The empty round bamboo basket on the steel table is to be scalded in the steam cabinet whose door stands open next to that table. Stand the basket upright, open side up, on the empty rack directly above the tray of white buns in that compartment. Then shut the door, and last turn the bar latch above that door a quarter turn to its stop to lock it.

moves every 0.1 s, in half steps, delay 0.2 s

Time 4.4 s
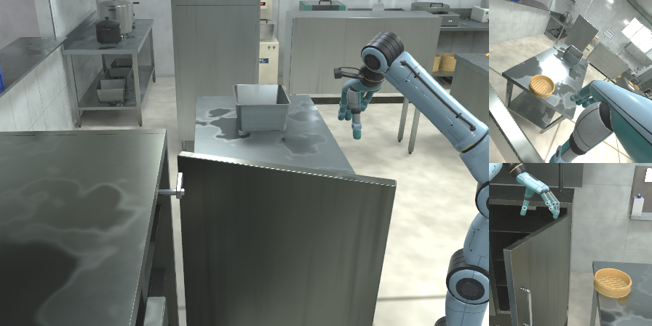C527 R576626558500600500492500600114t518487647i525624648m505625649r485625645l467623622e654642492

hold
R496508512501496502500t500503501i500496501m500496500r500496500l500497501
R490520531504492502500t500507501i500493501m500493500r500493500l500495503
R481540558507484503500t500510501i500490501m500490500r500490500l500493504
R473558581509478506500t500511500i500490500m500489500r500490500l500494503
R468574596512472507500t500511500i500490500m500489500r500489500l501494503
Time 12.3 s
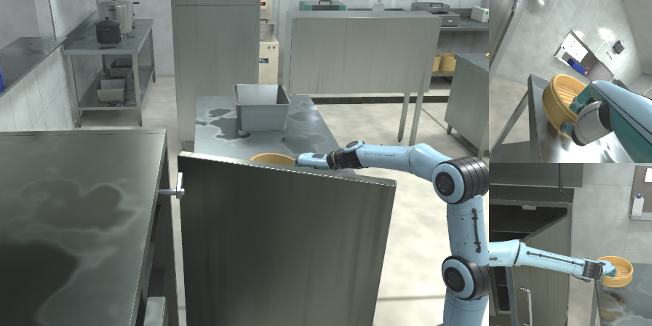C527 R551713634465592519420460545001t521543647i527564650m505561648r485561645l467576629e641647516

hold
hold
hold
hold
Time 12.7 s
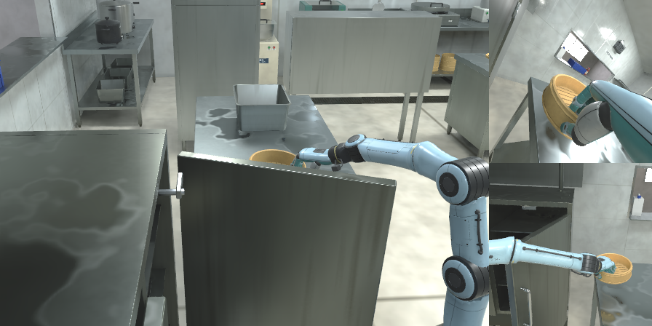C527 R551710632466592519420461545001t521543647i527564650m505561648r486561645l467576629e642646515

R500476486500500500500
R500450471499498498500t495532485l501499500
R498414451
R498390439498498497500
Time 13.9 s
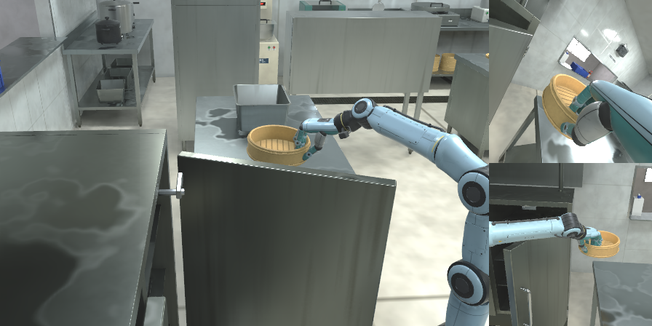C527 R551669608470594516417466543001t520543647i527563650m505561648r486561645l468576629e650643497

R498394386498494497500
R500402377498494497500
R500412370499494498500
R498424364499494498500
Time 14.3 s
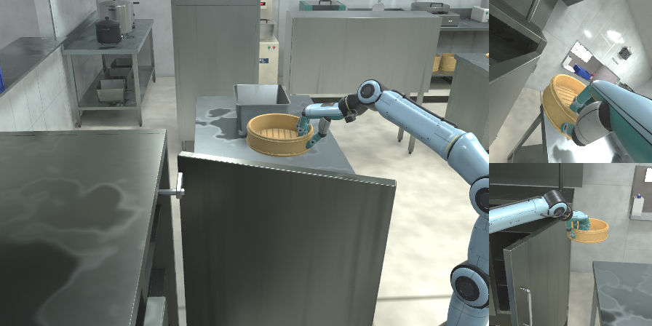C527 R550652591471595514415468542001t520543647i526563650m505561648r486561644l468576629e654642490

R498436357499492498500
R497446352499492498500
R498456350498492501500
R499468349498492501500t493532486r500495498l501500500
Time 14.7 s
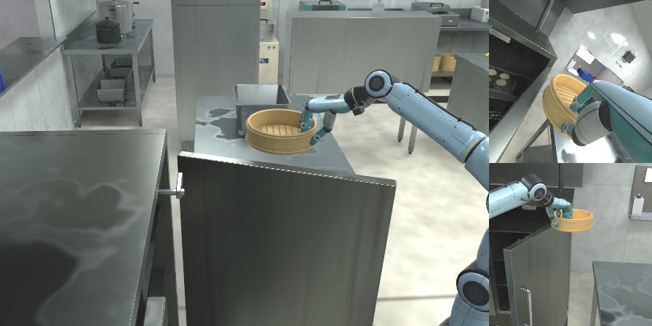C527 R550642569472595513413470539001t520543647i526563650m505561648r486561644l468576629e662643483

R498478347498490501500
R499486344500490500500l499500500
R499492344498490501500
R499496344498490501500t493532485r501494497
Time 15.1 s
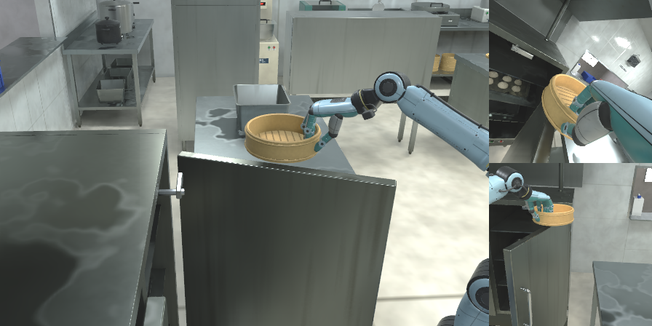C527 R550638545472595511411470535001t519543647i526563650m505561648r485561645l468576629e673645479

R499498349498490501500
R498500357498490501500
R499500380
R498498407498494501500m500494497l501499500
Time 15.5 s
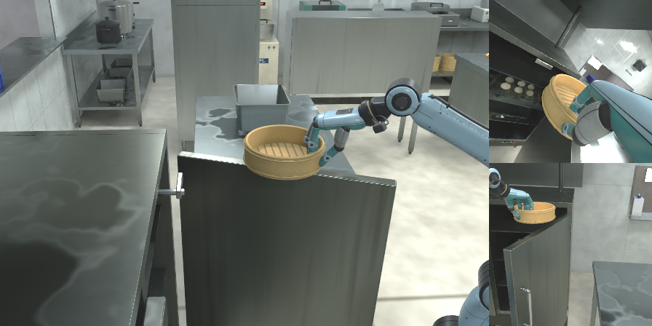C527 R549638522472595510410470531001t519543647i526563650m505561648r485561645l467576629e684647483

R498500443
hold
R499500488
hold
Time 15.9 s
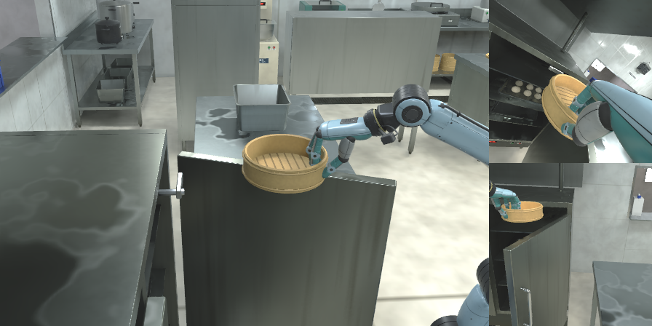C527 R549638510472595509409470529001t519543647i526563650m504561648r485561645l468576629e687647488

hold
hold
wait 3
R499500498i497476488l501499500
hold
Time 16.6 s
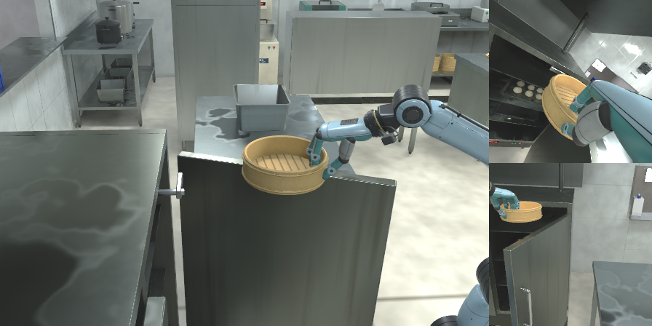C527 R549638510472596508409470529001t519543647i526563650m504561648r485561645l468576629e687647488

Rl500499500
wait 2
R487504480499494503500
R473510456501490504500
R451518427500482507500
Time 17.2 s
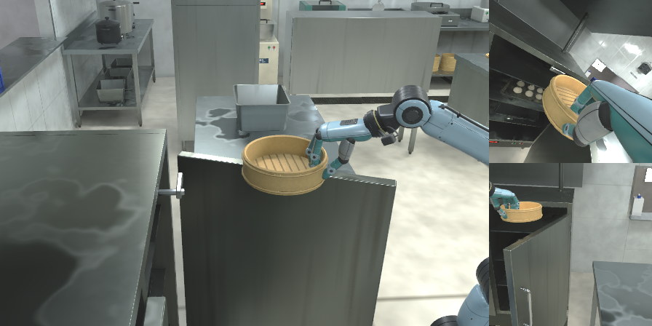C527 R549638510472595508409470529001t517543647i523563649m504562648r485561644l468575630e687647489

R436526405500478507500
R426536393498472508500
R421548389498472508500t497531486m501493496l500499500
R420564395497472509500
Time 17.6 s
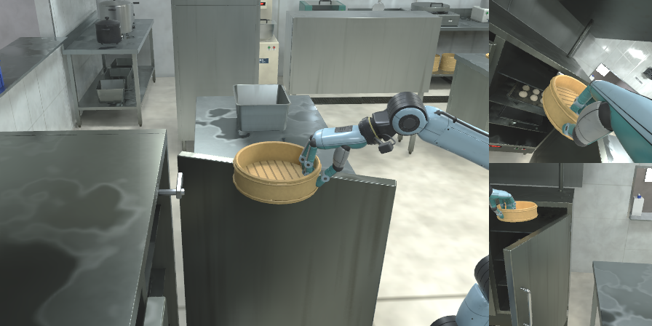C527 R541641499468595506408468521001t517543647i523564649m504562648r485561644l468575630e684647493

R418582403497472509500
R422600420498474508500
R427614438497476507500
R433626458498480504500
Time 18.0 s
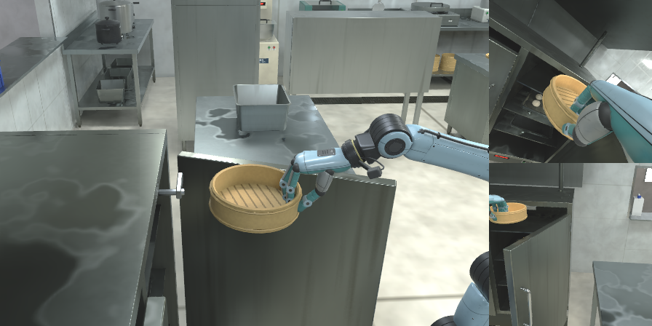C527 R529651483464593501407465507001t517543647i523563649m505562648r485561644l467575630e679645496

R436632476498484504500
R426626487498488504500
R411614493499490503500
R392590493
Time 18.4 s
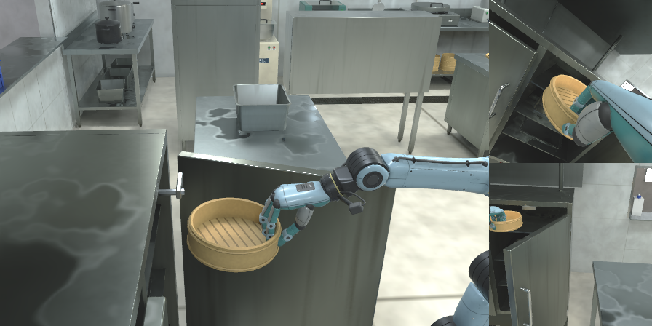C527 R518670475463593496407463497001t517543647i523563649m505562648r485561644l467575630e673645495

R377568493498496501500
R367542493
R362524492
R358514489
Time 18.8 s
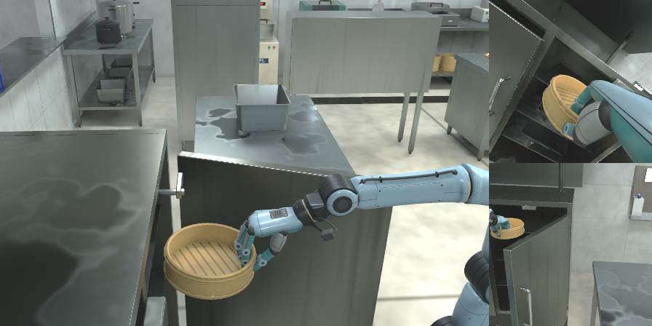C527 R502683474463593495407463494001t517543647i523563649m505562648r485561644l467575630e656643493

R356508491t498531486r501496498l499499500
R356506491
R356504491
R356504491l500498500
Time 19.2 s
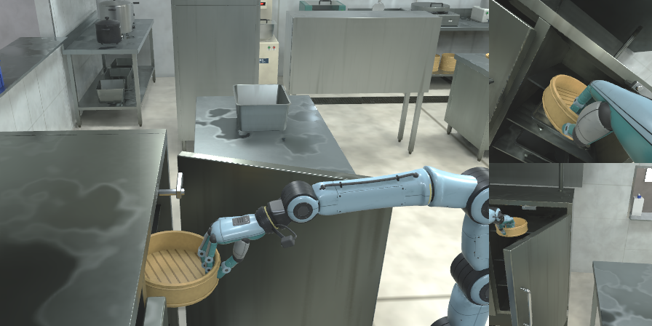C527 R480686472464593494407464494001t517543647i523563649m505562648r486561644l467575630e634645491

R356506491
R358506489
R364506491
R379506492
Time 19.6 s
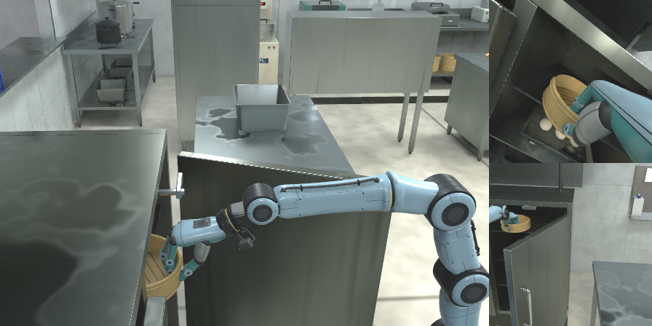C527 R458687471464593494407464494001t517543647i523563649m505562648r486560644l467574630e612650489

R402506494501500502500r500497499l499497499
R429512495501500497500
R452516496500500493500
R467520498501500490500
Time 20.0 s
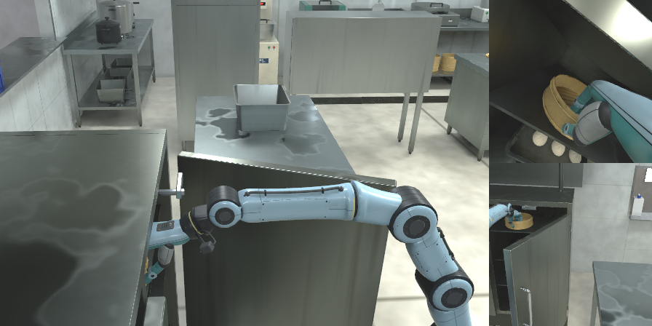C527 R439688469464593494407464494001t517543647i523563649m505561648r486560644l467573630e594657488

R478520500502500489500
R487516499502500492500
hold
hold
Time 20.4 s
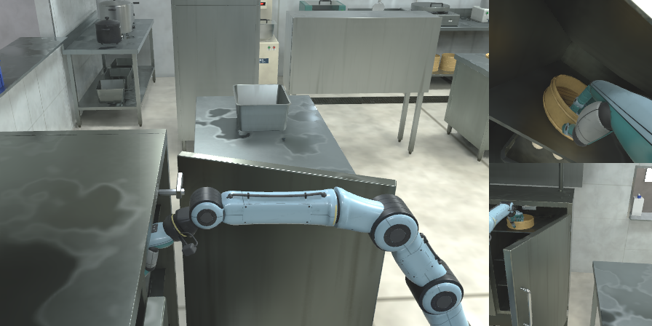C527 R434691469470595495405470494001t517543647i523564649m505561648r485560644l467573629e587661487

hold
Rt499531487l500498500
hold
R500504500499500498500t499523491i500481492m501495498
Rt499508498i500494498m500498500r500499500l500499500
Rt500499500i501500500m500501500r500501500l500501500
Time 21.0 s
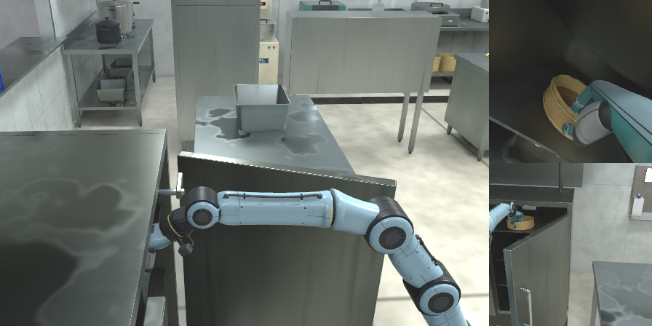C527 R434692469472596495404471494002t517543647i523564649m505562648r485560644l467573630e586662487

Ri501501500
Rm500501499r500501500l500502500
Rt500500499i500500499r500502500
Rt500498500i500502500m500503500r500503500l499503500
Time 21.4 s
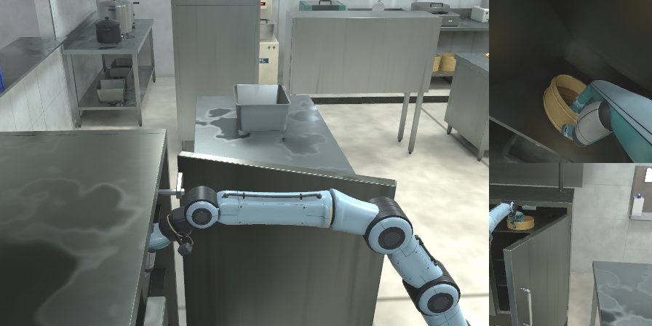C527 R434692469472596494404472494006t517541647i523566650m505563648r485561644l467574630e586662487

Rt500493500i500508499m500509500r500509500l500506500
R500500500t500489500i501514499m500513500r500509499l500509500
Rt501491501i501510500m500511501r500510500
Rt501497501i502505501r500509501l500503500
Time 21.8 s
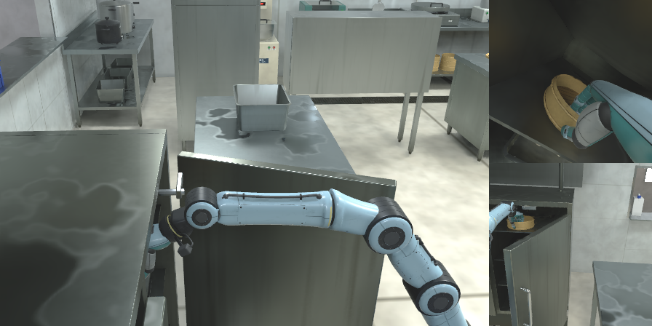C527 R434692469472596494404472494019t517535647i523573649m505571648r485569644l467580630e586662487

Rt501501501r500507501l500499500
R500498500501500502500t500501500i501501500m500503500r500506500l501500500
R502492499501500509500t500497500i500505500m500506500r500507500l500504500
R504484499502500521500t500493500i500508500m500509500r500509500l500508500
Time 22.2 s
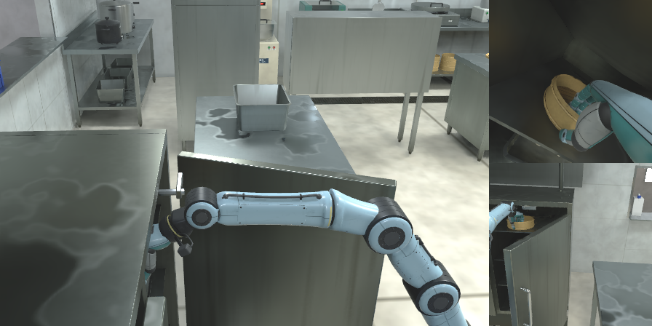C527 R434692469472596494404472494028t518532648i525578650m505578649r485578645l467583630e586662487

R510472501501500533500t500490500i500510500m500511500r500510500l500510500
R514464500502500542500t500489500i500511500m500511500r500511500l500510500
R520462501500502543500t500488500i500511500m500511500r500511500l500511500
R533466502500502539500t500488500i500511500m500511500r500511500l500508500
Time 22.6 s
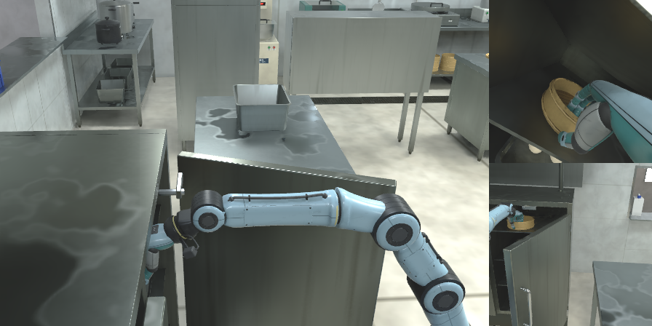C527 R434689469459591495409459494049t518523648i525589650m505590649r485590645l467594630e593658488

R563476504501500526500t500488500i500511500m500511500r500511500l500511499
R595484506501500512500t500488500i500511500m500511500r500511500l500511498
R625490507500500500500t500488500i500511500m500511500r500511500l500511497
R642492511501500494500t500489500i500511500m500511500r500511500l500508497
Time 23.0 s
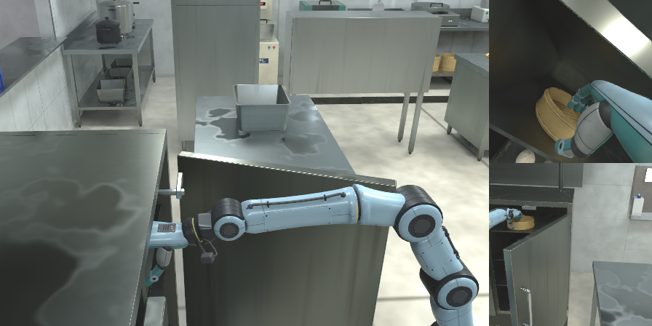C527 R441684470444583496417444494077t518508648i525603650m505603649r485604645l467608629e606652489

R650492512501500490500t500489500i500511500m500511500r500511500l500508496
R651486514502500489500t500489500i500511500m500511500r500511500l499508496
R648474516501500487500t500490499i500510499m500511500r500509500l499507496
R646456520502502484500r500507500l499506497
